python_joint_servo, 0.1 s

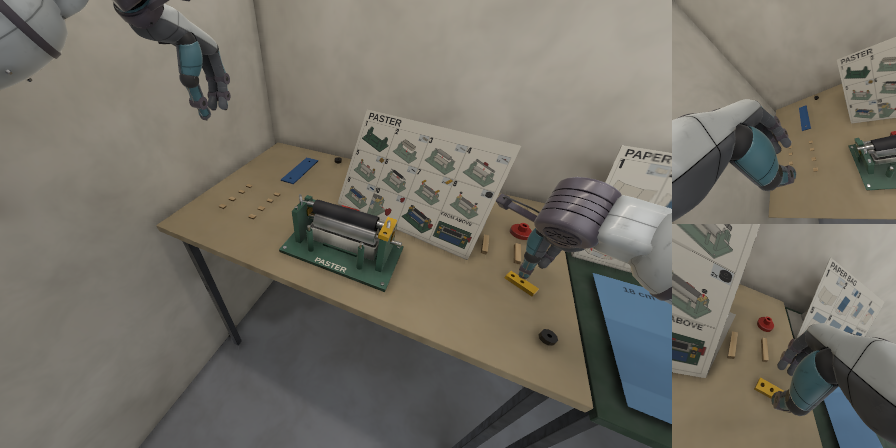R joints 101 64 -81 117 42 -93 98, 704 -370 874, 1 -1 -100, 70 -71 2, 40, tips 21 28 154, 34 88 155, 9 89 154. L joints 125 62 -73 103 73 -82 40, 776 345 1168, 0 0 -100, -100 0 0, 34, tips 22 -31 153, 33 -85 155, 9 -85 155. Torso joints 397. Base. Head 8 41. Camera 232 12 1356, 75 11 -66, 14 -99 0
right.servo_j([1.766, 1.119, -1.407, 2.040, 0.726, -1.615, 1.714])
right.gripper.move(0.040)
right.move_thumb(0.021, 0.028, 0.154)
right.move_index(0.034, 0.088, 0.155)
right.move_middle(0.009, 0.089, 0.154)
left.servo_j([2.181, 1.084, -1.267, 1.797, 1.276, -1.431, 0.690])
left.gripper.move(0.034)
left.move_thumb(0.022, -0.031, 0.153)
left.move_index(0.033, -0.085, 0.155)
left.move_middle(0.009, -0.085, 0.155)
torso.move(0.397)
base.move(0.000, 0.000, 0.000)
head.move(0.140, 0.716)

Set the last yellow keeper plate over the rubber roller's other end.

right.servo_j([1.750, 1.116, -1.411, 2.034, 0.712, -1.602, 1.721])
left.servo_j([2.181, 1.083, -1.267, 1.796, 1.276, -1.431, 0.689])
left.move_thumb(0.022, -0.030, 0.153)
left.move_index(0.034, -0.085, 0.155)
